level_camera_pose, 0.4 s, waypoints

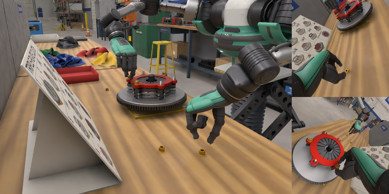R -65 222 904, 0 100 0, 54 0 -84, 10, tips 15 29 125, 16 65 125, 7 44 71, -10 40 64, -22 39 57. L 136 290 546, 0 100 1, 80 1 -60, 11, tips 16 -28 124, 15 -65 125, 7 -44 68, -10 -42 60, -22 -42 54. Base. Camera 342, 0 32 95, 100 1 0
R484555476500600500554500416010t500500500i500500500m500500500r500500500l500500500 L534572386500600501580501440011t500500500i500500500m500500500r500500500l500500500 B500500500

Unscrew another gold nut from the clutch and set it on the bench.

R484555476500600500486500401010m500500502r500500502l501500502 L534570386500600501580501440010m500501505r500501505l501503505
